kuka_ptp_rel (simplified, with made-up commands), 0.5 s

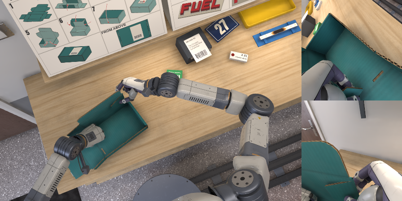R joints 41 43 -55 102 71 -37 45, 545 -49 152, -16 74 -66, 98 21 0, 0, tips 15 38 122, 21 54 123, 4 54 122, -9 40 59, -21 39 54. L joints 47 44 -73 101 70 -53 -43, 480 117 18, 18 12 -98, -3 99 12, 0, tips 15 -38 124, 17 -51 125, 5 -49 122, -12 -46 120, -20 -46 107. Torso joints 794. Base. Camera 220 -25 1332, 22 -11 -97, -48 -87 -1

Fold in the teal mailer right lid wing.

R: PTP_REL {A1 -1.00, A2 1.22, A3 0.62, A4 1.28, A5 -1.71, A6 0.38, A7 2.34}
R: GRIP(3.1)
R: SET_thumb({thumb_x -2.3, thumb_y -22.9, thumb_z 8.7})
R: SET_index({index_x 1.4, index_y 14.3, index_z 4.8})
R: SET_middle({middle_x -0.8, middle_y 9.9, middle_z 3.8})
R: SET_ring({ring_x 0.1, ring_y -0.4, ring_z 0.1})
R: SET_little({little_x -0.7, little_y 0.0, little_z -0.3})
L: PTP_REL {A1 0.02, A2 0.00, A3 -0.02, A4 0.16, A5 -0.16, A6 -0.05, A7 0.21}
